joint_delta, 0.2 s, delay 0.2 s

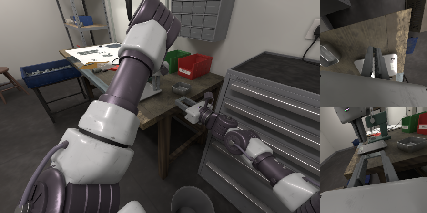R joints 74 -16 -87 55 -2 15 -108, 535 417 92, 7 100 0, 100 -7 0, 36. L joints 128 19 116 63 71 49 -110, 502 543 99, 0 0 -100, -89 46 0, 7. Torso joints 462. Camera 113 69 440, 54 61 -58, 75 -66 0

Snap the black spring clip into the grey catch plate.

R501500500501500499501466 L522396504592501484206493
